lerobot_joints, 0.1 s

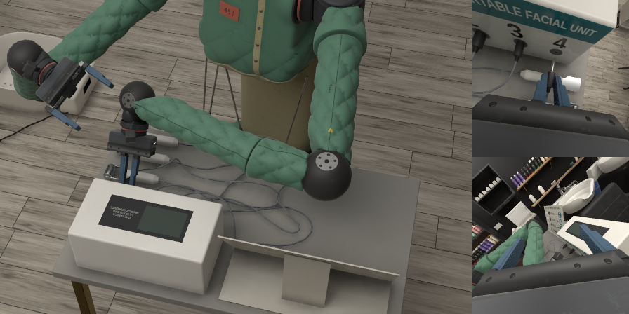R joints 45 33 -16 117 -80 64 4, 717 -112 330, 20 97 -12, 88 -23 -42, 110. L joints 84 22 -89 119 -131 102 104, 699 -62 65, 59 12 -80, 21 -98 0, 14. Torso joints 527. Camera 1683 736 1595, -58 -29 -76, -44 90 -1
{"right_j1.pos": 45.5, "right_j2.pos": 32.8, "right_j3.pos": -16.2, "right_j4.pos": 117.4, "right_j5.pos": -79.9, "right_j6.pos": 64.2, "right_j7.pos": 3.6, "right_grip.pos": 100, "left_j1.pos": 84.4, "left_j2.pos": 22.5, "left_j3.pos": -89.0, "left_j4.pos": 118.5, "left_j5.pos": -131.3, "left_j6.pos": 101.7, "left_j7.pos": 103.6, "left_grip.pos": 13, "t1.pos": 527.4}

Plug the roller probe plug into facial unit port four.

{"right_j1.pos": 45.5, "right_j2.pos": 32.8, "right_j3.pos": -16.2, "right_j4.pos": 117.3, "right_j5.pos": -79.9, "right_j6.pos": 64.2, "right_j7.pos": 3.6, "right_grip.pos": 100, "left_j1.pos": 84.4, "left_j2.pos": 22.6, "left_j3.pos": -88.9, "left_j4.pos": 117.3, "left_j5.pos": -131.4, "left_j6.pos": 101.2, "left_j7.pos": 102.9, "left_grip.pos": 0, "t1.pos": 527.4}
